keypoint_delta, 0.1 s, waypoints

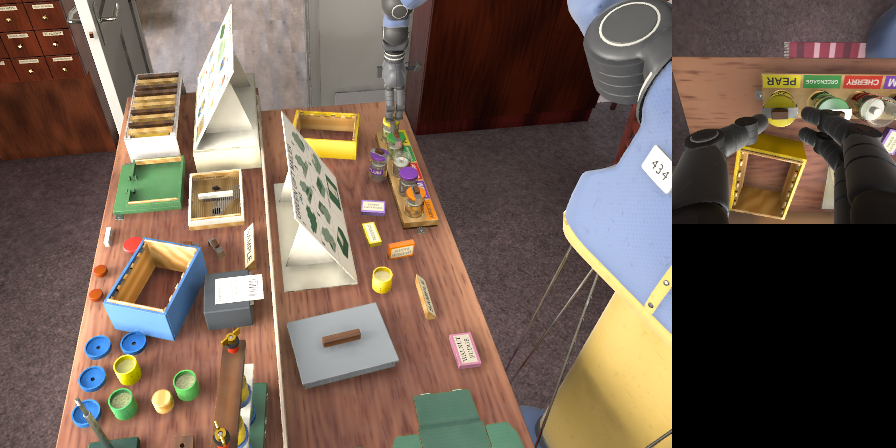R 175 1029 1504, 3 100 1, 9 1 -100, 41, tips 0 -32 176, 15 32 178, -15 32 178. Base. Camera 1956, 0 72 70, 100 0 0

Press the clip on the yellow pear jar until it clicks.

R506501483496500490495500507t500506499i500496499m500496499 B500500500
